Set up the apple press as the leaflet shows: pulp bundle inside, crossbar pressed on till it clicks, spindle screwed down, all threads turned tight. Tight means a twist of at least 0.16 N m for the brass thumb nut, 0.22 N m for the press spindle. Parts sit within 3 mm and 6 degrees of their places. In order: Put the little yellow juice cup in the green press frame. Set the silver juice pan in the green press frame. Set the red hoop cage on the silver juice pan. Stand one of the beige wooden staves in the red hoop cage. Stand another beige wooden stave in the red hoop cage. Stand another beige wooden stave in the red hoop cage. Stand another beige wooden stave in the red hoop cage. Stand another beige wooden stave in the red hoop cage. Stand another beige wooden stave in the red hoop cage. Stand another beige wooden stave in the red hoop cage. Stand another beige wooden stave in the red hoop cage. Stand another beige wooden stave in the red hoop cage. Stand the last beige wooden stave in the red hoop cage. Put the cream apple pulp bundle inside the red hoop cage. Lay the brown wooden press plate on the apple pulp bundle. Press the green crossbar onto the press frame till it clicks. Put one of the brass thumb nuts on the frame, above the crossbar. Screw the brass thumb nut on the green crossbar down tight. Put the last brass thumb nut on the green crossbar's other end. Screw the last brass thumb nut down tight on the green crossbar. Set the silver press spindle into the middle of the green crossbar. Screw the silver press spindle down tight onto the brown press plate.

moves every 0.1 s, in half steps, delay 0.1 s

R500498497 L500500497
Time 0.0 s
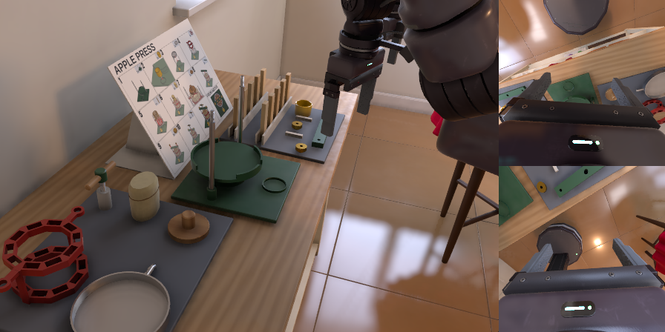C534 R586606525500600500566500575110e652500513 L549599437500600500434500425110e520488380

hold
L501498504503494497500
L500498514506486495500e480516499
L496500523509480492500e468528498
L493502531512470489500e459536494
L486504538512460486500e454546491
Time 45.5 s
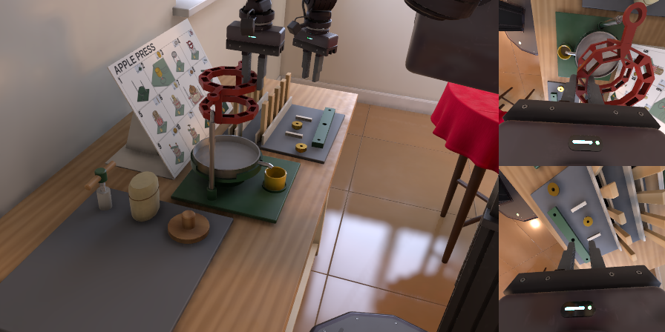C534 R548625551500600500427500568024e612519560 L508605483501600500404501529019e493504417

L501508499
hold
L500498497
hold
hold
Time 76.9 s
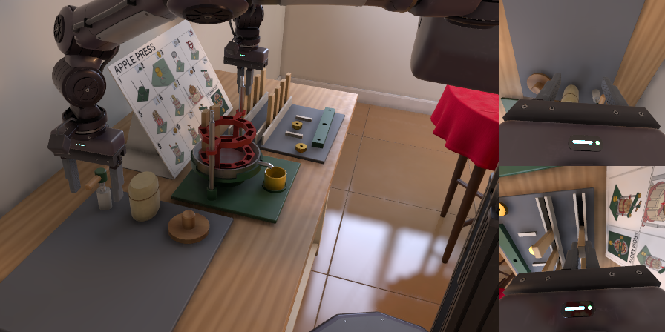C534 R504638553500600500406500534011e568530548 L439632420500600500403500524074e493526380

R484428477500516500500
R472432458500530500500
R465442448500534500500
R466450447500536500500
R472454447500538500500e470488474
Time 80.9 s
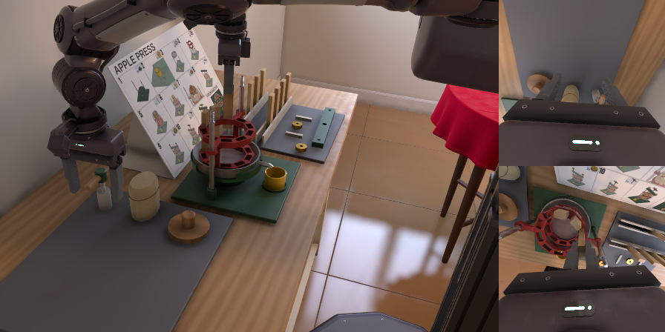C534 R494617501500600500498500600011e554515535 L439632419500600500403500524074e493526381

R503554500e488528487
R503536500e490522490
R503520500
R504508499
hold
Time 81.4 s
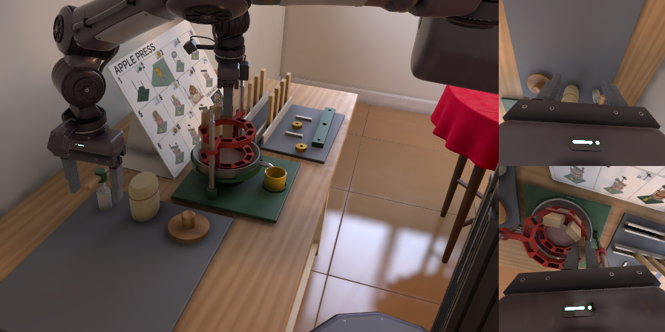C534 R494628501500600500498500600011e552522532 L439632419500600500403500524074e493526380

R504500502
hold
R504500502500500500513
hold
hold
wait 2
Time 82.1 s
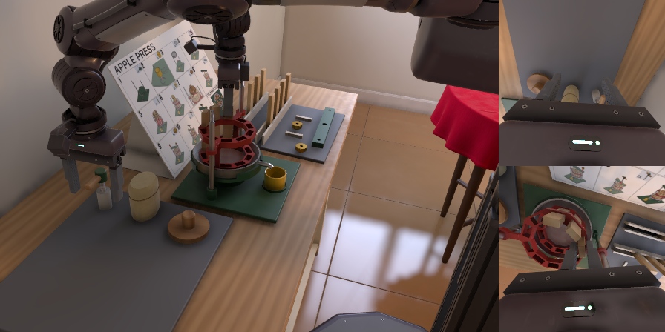C534 R494629501500600500498500600024e552522532 L439632419500600500403500524074e493526381

hold
hold
R503490500
R501480501
R500460506500498500500
R498446516500492500500
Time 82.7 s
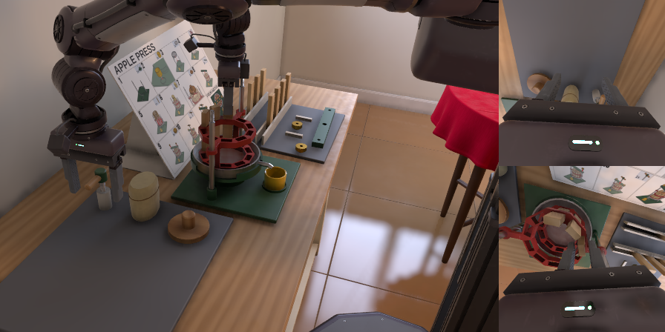C534 R494627501500600500498500600024e552521533 L439632419500600500403500524074e493526381

R490456542500482500500
R484478567500470500500
R486492576500464500500e504484502
R492500573500464500500
R499502569500464500500
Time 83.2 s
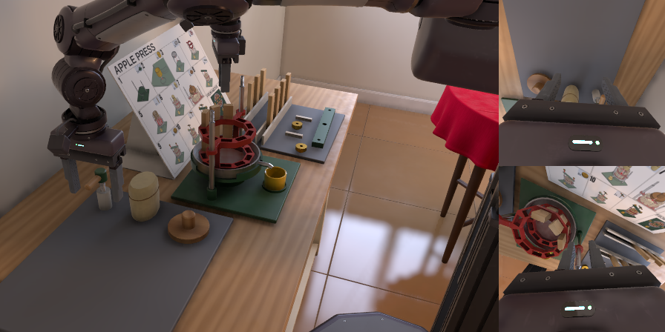C534 R491618514500600500477500597024e555515535 L439632419500600500403500524074e493527380

R506504562500464500500
R514506558500464500500e514510517
R522508556500464500500e519522526
R531510551500464500500e522518526
R537512545500464500500e523510525
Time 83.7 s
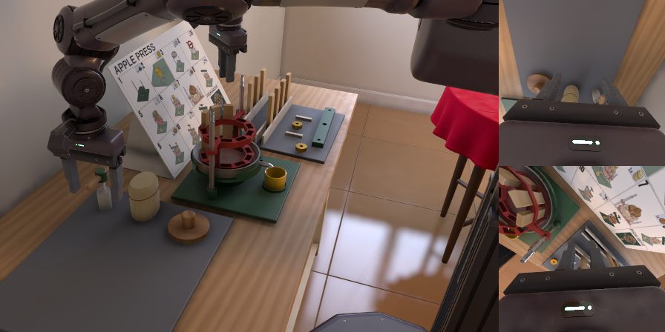C534 R493620531500600500445500584024e559516541 L439632419500600500403500524074e493526380

R543514540500464500500e529512528
R547514535500464500500e533510529
R557516532500464500500e540506531
R564518528500464500500e543510531
R570522522500466500500e550510533
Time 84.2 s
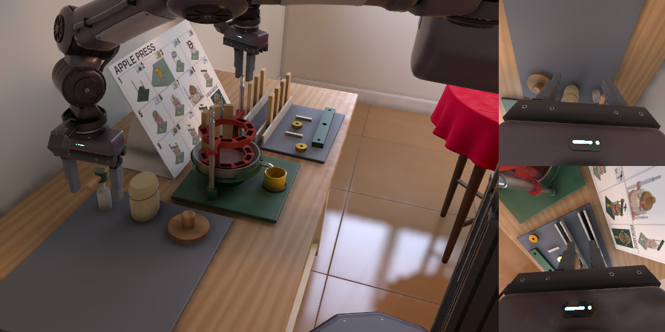C534 R505624542500600499420500559024e570517550 L439632420500600500403500524074e493526380

R572524518501468501500e549508528
R562528513500472500500e540520523
R548530507500480500500e529524517
R527526502500490500500
R508516500
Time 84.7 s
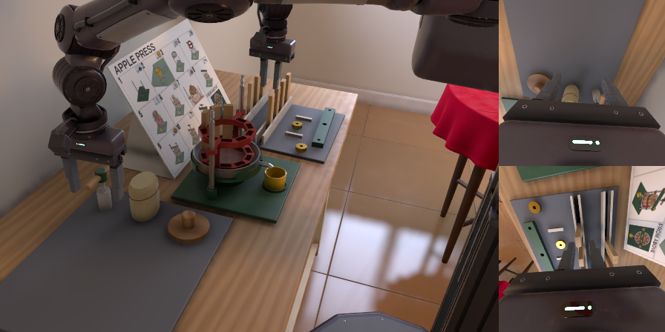C534 R522632547500600500406500535024e584521558 L439632420500600500403500523074e493526381

R501508499
hold
R503498497
hold
hold
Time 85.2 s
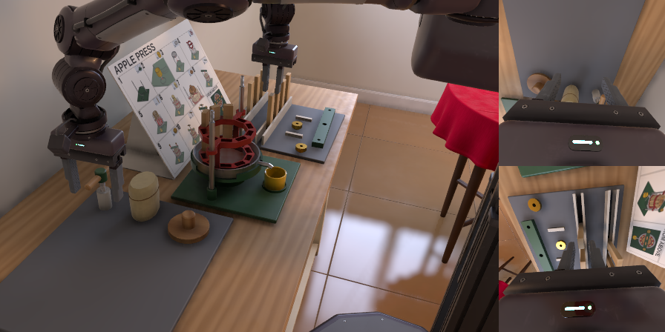C534 R522634547500600500406500534024e584522558 L439632420500600500403500524074e493526381

hold
R500498497
hold
hold
hold
R501504499
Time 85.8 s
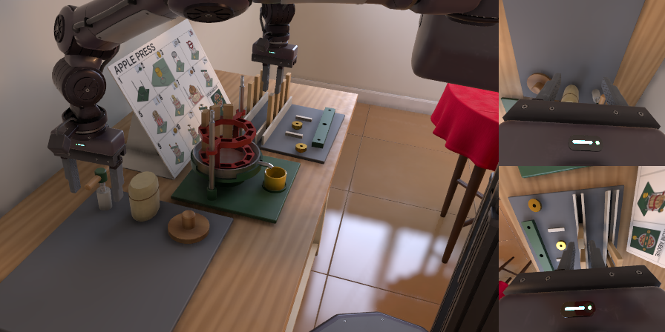C534 R522634547500600500406500534024e584522558 L439632420500600500403500524074e493526381

R501514499
R503524497
R504530499
R504526499
R503514497
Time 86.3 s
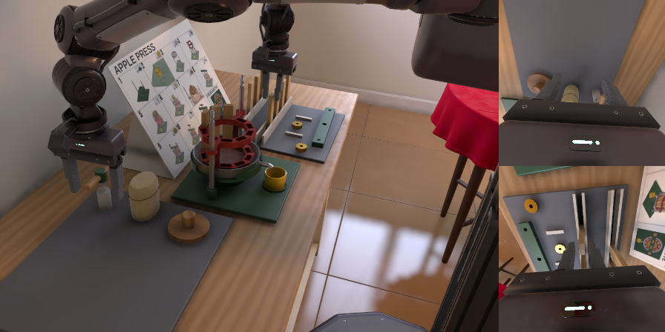C534 R522640546500600499406500534024e582525557 L439632420500600500403500524074e493526381

hold
R503500500
R503498500500500500485
hold
R500498500
hold
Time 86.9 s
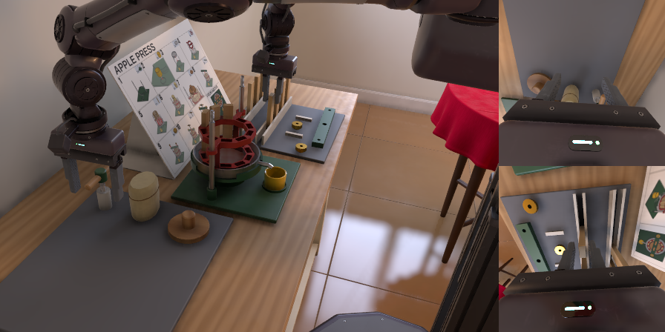C534 R523641546500600499406500534019e582526557 L439632420500600500403500524074e493526381

R501498499
R503490497
R503480497500500500497
R501458499
R503438494500496500500
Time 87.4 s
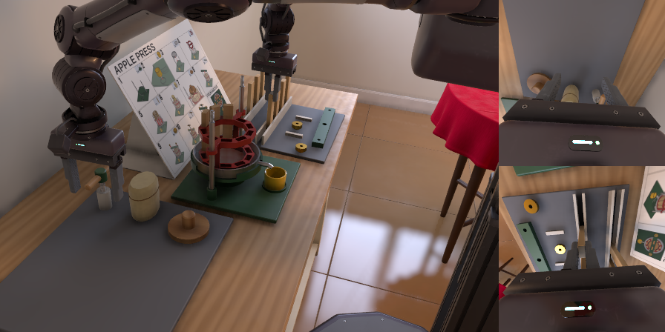C534 R522639546500600499406500534011e582525557 L439632420500600500403500524074e493526381

R505432473501484501500
R509436454500472500500e501464499
R507444444501466499500
R503452442501464499500
R500458445500464500500
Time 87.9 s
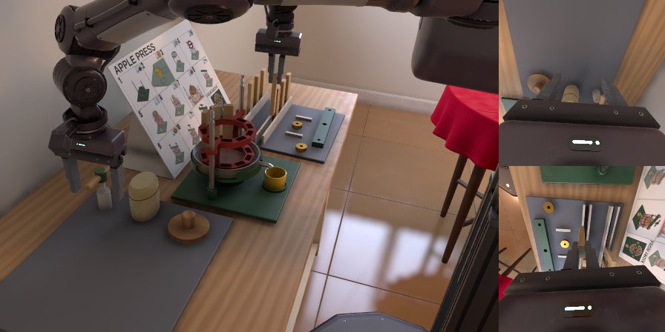C534 R524623538500600500401500516011e586517558 L439632420500600500403500524074e493527381

R497460448499464499500
R495462447499464499500
R492462450500466500500
R489464450500466500500
R485464451500464500500
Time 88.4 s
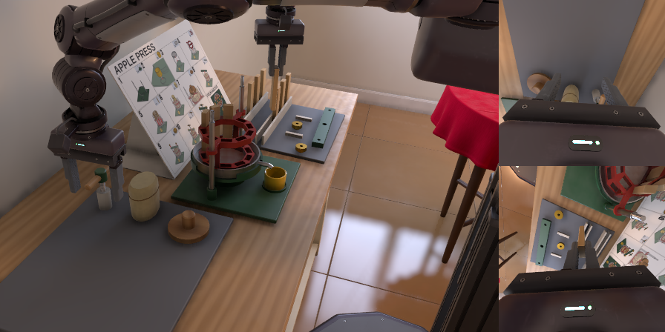C534 R522612524500600500402500481011e581511555 L439632420500600500403500524074e493527381

R482468454500464500500e461478473
R477468455500464500500e463474472
R475468455500464500500e461480470
R472470458500466500500e463482469
R469472461500466500500e463482466
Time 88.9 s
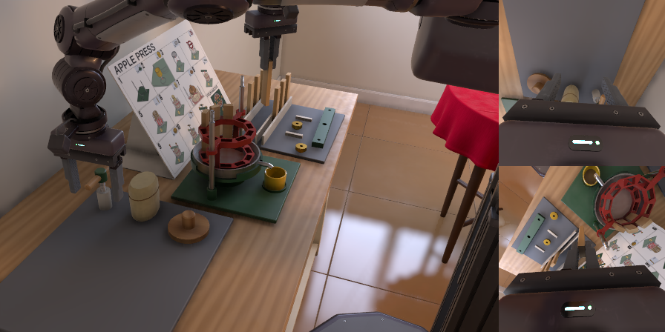C534 R516603511500600500414500448011e572505549 L439632420500600500403500524074e493526381

R466476461499464501500e463484463
R462478462499464501500
R462486465500466500500
R470510474500474500500
R482532484500484500500
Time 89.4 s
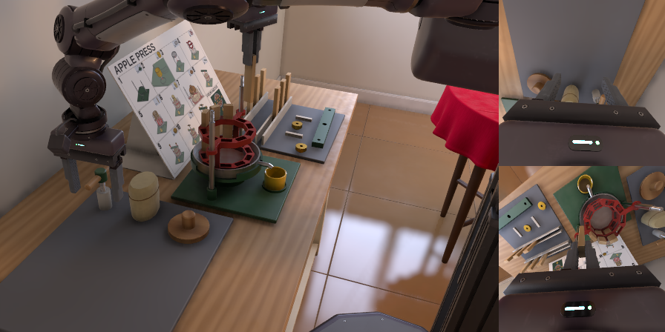C534 R505597500500600500437500423011e562500539 L439632420500600500403500524074e493526381

R493538496
R501534501
R504522502499500501500
R504510502
hold
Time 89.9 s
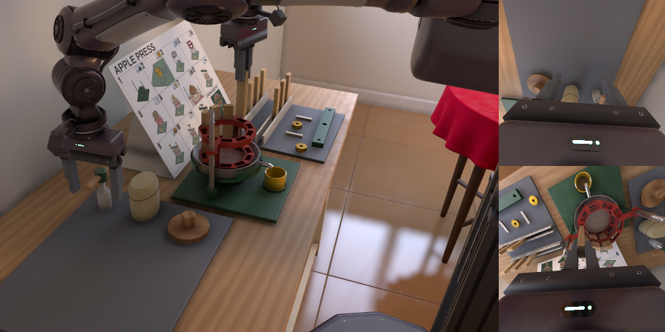C534 R502606498500600500442500418011e558505536 L439632420500600500403500524074e493526380

R503500500
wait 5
R504498502
hold
hold
hold
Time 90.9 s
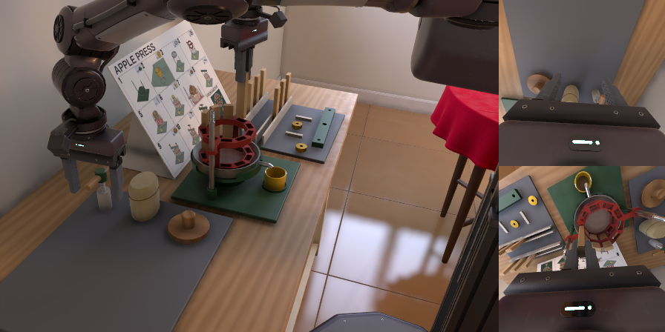C534 R502606498500600500442500418011e558505537 L439632419500600500403500524074e493526381

R503504500
R503510500
R504520502
R503532500
R503554500
R503568500
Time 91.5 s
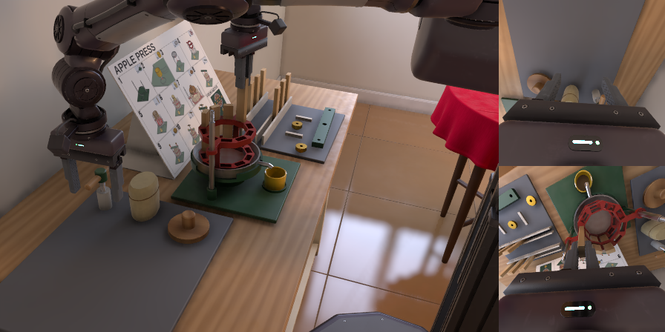C534 R502611498500600500442500418011e557508536 L439632419500600500403500524074e493526381

R503568500
R503554500
R504536502e486522485
R504522502
R503508500
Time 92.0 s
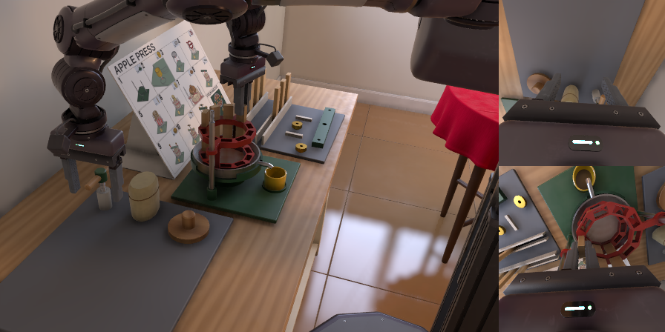C534 R502627498501600500442500418011e554517534 L439632420500600500403500524074e493526381

hold
R503500500
hold
R503500500500500500513
hold
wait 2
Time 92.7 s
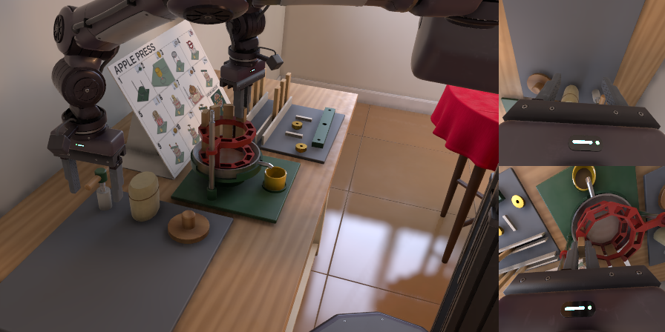C534 R502628498500600500442500418011e553517534 L439632419500600500403500524074e493526381

hold
hold
hold
R503490500
R504480502
R506460503
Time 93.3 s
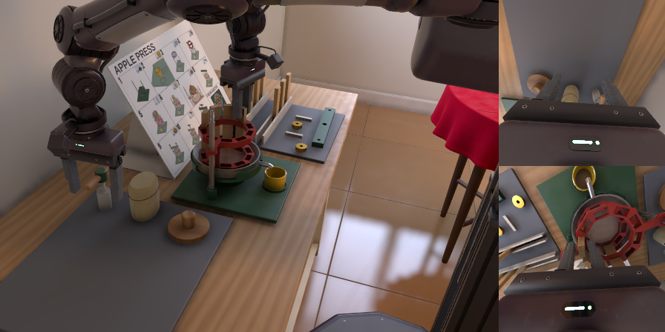C534 R502627498500600500442500418024e553517534 L439632419500600500403500524074e493526381

R512444510500506500500
R533452529500518500500
R555470550500528500500
R559486560500534500500
R553494563500536500500e550498541
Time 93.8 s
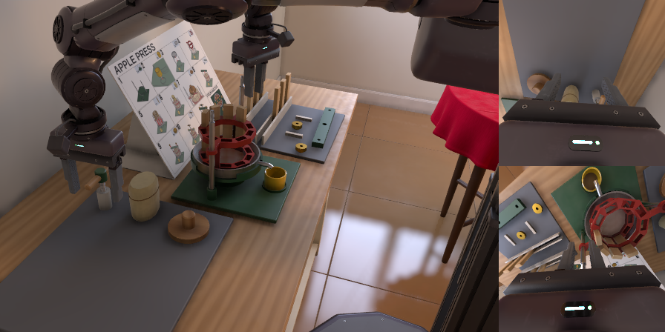C534 R511617506500600500430500428024e562511543 L439632419500600500403500524074e493526381

R545500562500534500500e548496534
R536502562500534500500e546504531
R531504562500536497500
R526504563501536499500
R519508564500536500500
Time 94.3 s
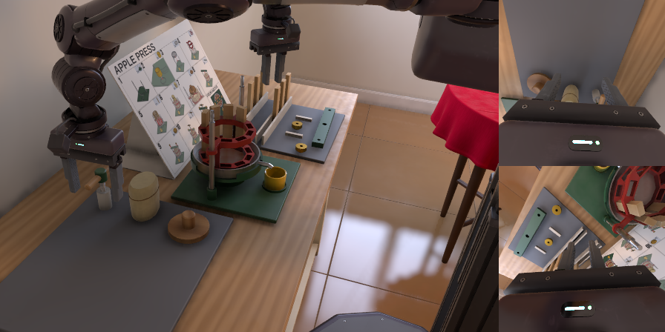C534 R521617523501600500410500456024e577511553 L439632420500600500403500524074e493526381

R511510564500536500500
R504512565500534500500
R495510565500534500500
R488512563500536500500
R482516563501536501500
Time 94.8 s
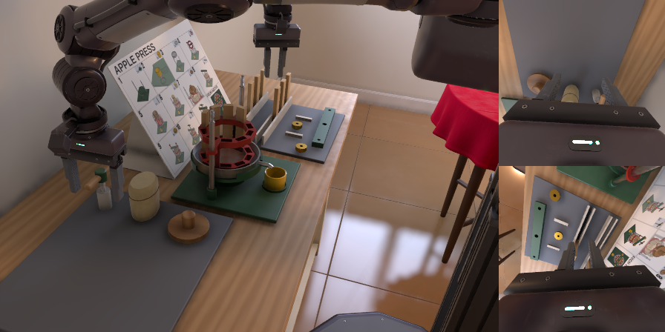C534 R522621542500600499401500489024e585515558 L439632420500600500403500524074e493526381

R474518566501534501500e473510489
R468520565500534500500e465512486
R461522564501534501500
R461526558503532500500
R467532547501526499500
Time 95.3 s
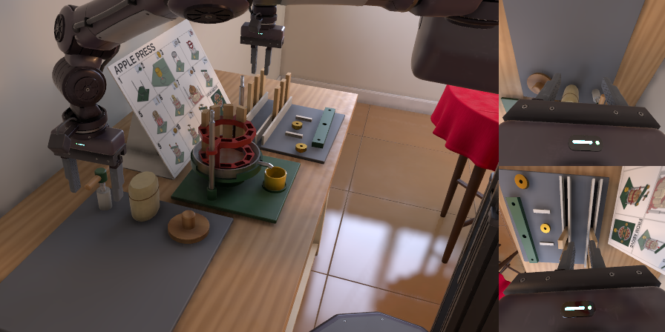C534 R513627560500600500403500523024e579519556 L439632420500600500403500524074e493526381

R475532532500518500500
R490524515
R498514504
R501506499501500501500
R503500497
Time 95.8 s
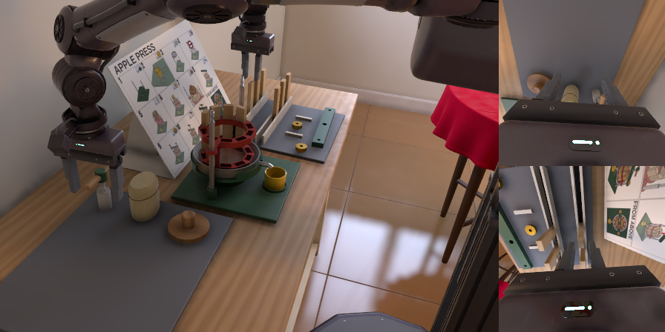C534 R508634567500600500406501533024e572526551 L439632420500600500403500524074e493526380

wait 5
R503498497
hold
R503498497
hold
hold
R503504497
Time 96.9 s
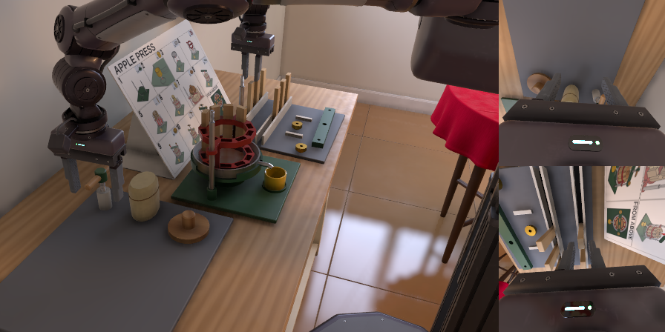C534 R508634566500600500406500533024e572526551 L439632420500600500403500524074e493526380

R503512497
R506524497
R506530497
R503524497
R503514497
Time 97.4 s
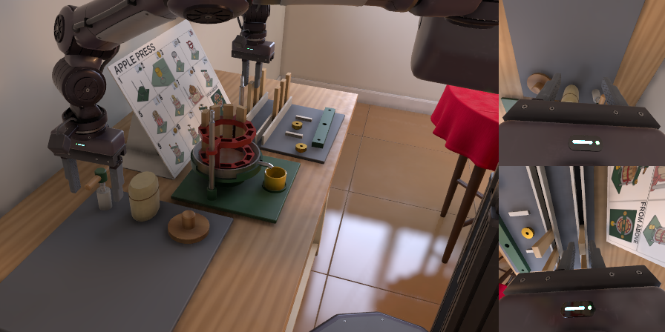C534 R508640566500600500406501533024e571529551 L439632420500600500403500524074e493526380

R501506499
hold
hold
R504496499500500500485
hold
hold
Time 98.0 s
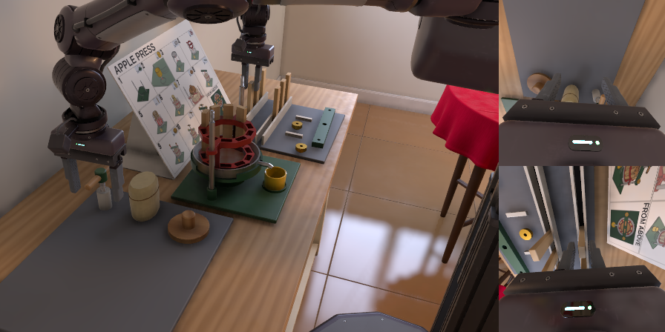C534 R508641566500600500406500533024e570531550 L439632420500600500403500524074e493526380

hold
hold
hold
R503498497500500500497
R503490497
R503478497
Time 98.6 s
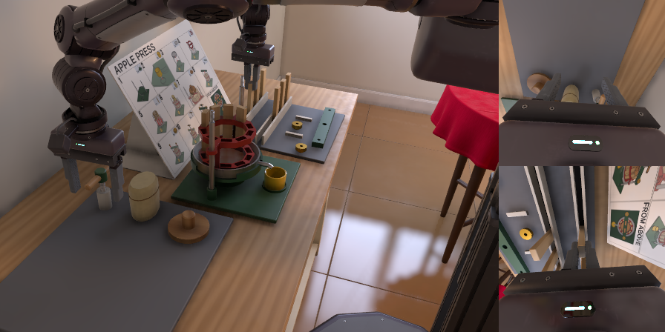C534 R508641566500600500406500533011e570531550 L439632420500600500403500524074e493526380

R503456497
R506434492500498500500
R517426468500492500500
R526428440500486500500e529450517
R529434423500480500500
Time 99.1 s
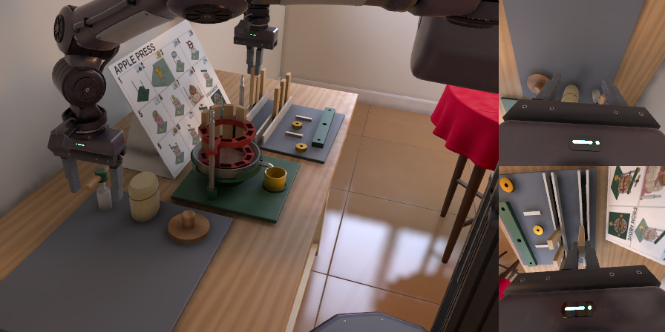C534 R510626561500600500404500529011e576523554 L439632420500600500403500524074e493526380

R528442413500478500500
R523446410500478500500
R517448407500476500500
R511452407499476499500
R507454405499476499500e475472482
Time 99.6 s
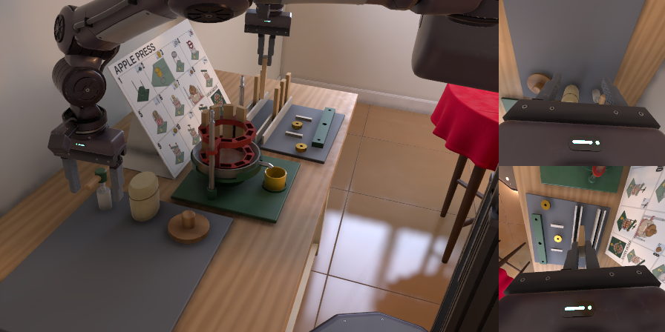C534 R516611537499600500400499508011e583513556 L439632420500600500403500524074e493526381

R500454401499476499500
R495456401500474500500
R486460401500474500500
R482466402499476499500
R475472403499476499500e437472444
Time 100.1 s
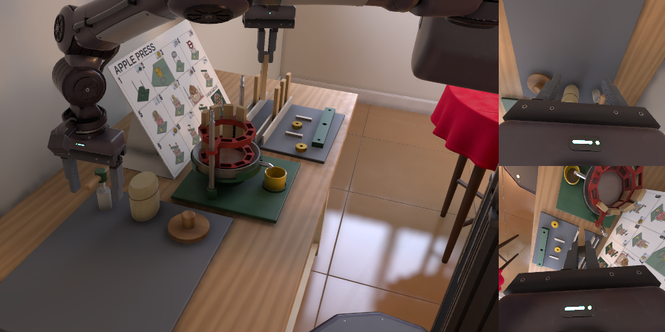C534 R514599510500600500401500484011e574506550 L439632420500600500403500524074e493526381

R470482410500476500500e437466436
R475508433500482500500e448488447
R484536457500490500500
R495542483499496501500
R501536499499498501500
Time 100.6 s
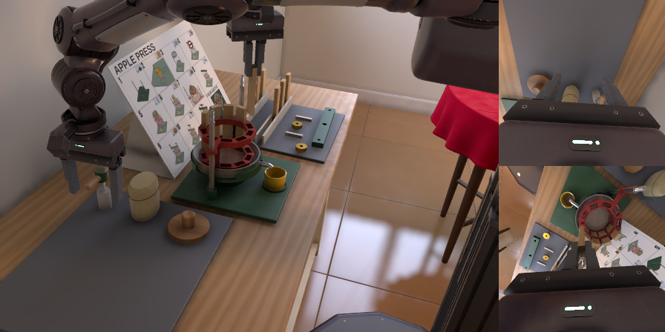C534 R507602491501600501405501468011e559502537 L439632419500600500403500524074e493526381

R504524502
R503512500
hold
hold
hold
